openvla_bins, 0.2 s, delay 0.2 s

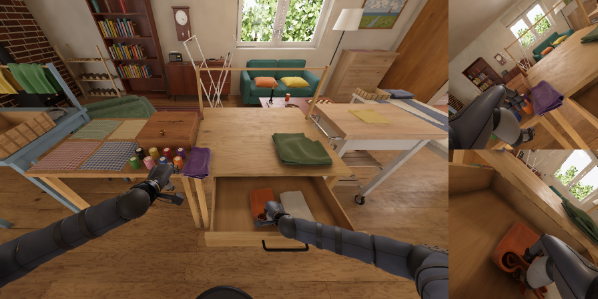R 211 324 737, 0 68 74, 0 -74 68, 6, tips 16 29 125, 22 49 125, 4 51 126, -12 45 120, -27 49 110. L -198 118 594, 4 40 92, -6 92 -40, 42, tips 15 -18 124, 21 -75 126, 4 -75 125, -13 -76 122, -28 -78 109. Base. Head 0 41. Camera 1437, 0 -75 -66

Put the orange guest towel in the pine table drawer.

128 128 128 128 128 128 159 128 108 128 127 145 127 129 143 128 129 141 127 130 140 126 128 128 128 128 128 128 112 128 128 128 128 128 128 128 128 128 128 128 128 128 128 128 128 128 128 128 128
